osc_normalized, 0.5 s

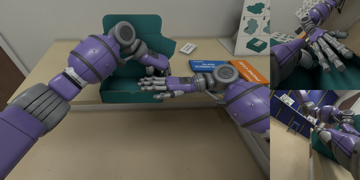R 517 -92 753, 3 53 -84, 4 84 54, 30, tips 56 104 74, 27 145 95, 4 153 102, -18 145 97. L 587 -94 789, 7 -18 -98, 11 98 -17, 3, tips 16 -40 123, 21 -59 125, 4 -58 124, -13 -58 121. Base. Head 0 47. Camera 206 0 1144, 68 0 -73, 0 -100 0

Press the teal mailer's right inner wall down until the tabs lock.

[0.000, 0.000, 0.000, 0.000, 0.000, 0.000, 0.40, 0.000, 0.000, 0.000, 0.001, -0.006, 0.008, 0.000, -0.003, 0.007, 0.007, -0.003, 0.002, 0.000, -0.011, -0.001, -0.045, -0.001, 0.126, 0.86, 0.001, 0.160, 0.066, 0.006, -0.118, 0.041, -0.006, -0.062, 0.023, -0.003, -0.025, 0.008, 0.000, 0.000, 0.000, 0.000, 0.000]
